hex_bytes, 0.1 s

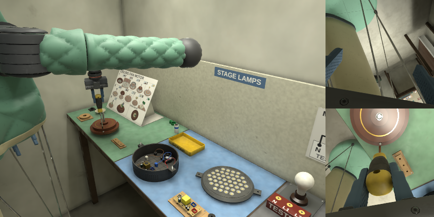R -351 453 1143, -1 100 2, 94 0 33, 31. L -746 687 1053, 48 74 -47, 86 -50 9, 110. Base. Camera 679, -1 41 91, 100 2 0

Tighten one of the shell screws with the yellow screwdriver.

7F57FE8447F38167FBCD5800800800800800800000800800800
